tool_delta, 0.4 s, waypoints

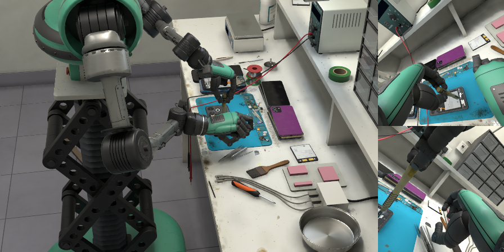R 150 1071 1443, 61 79 8, 78 -62 11, 16, tips 17 25 106, 17 68 107, 6 44 74, -10 41 66, -21 39 60. L 92 994 1537, 3 100 3, -92 4 -38, 5, tips 15 -38 123, 24 -57 125, 6 -58 125, -10 -43 56, -22 -42 51. Base. Camera 1888, -1 58 81, 100 1 0

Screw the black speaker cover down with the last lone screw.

R500500500t500499501i500500500m500500500r500500500l500500500 L500499500500500500495t501490496i499505498m500505498r500501501l501501500 B500500500
